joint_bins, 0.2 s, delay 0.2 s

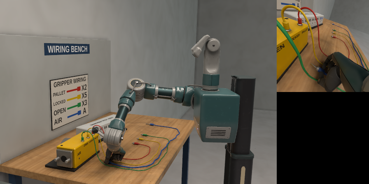R joints 99 2 -124 85 -87 97 17, 521 -25 4, 32 -12 -94, -36 -93 0, 3, tips 19 32 110, 19 56 106, 6 43 66, -10 41 58, -21 40 53. Torso joints 631. Base. Camera 321 1263 575, 5 -99 -16, -100 -5 1

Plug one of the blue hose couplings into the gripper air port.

128 128 128 128 128 128 128 0 126 109 141 125 140 134 128 128 129 128 128 129 128 127 130 128 128 128 128
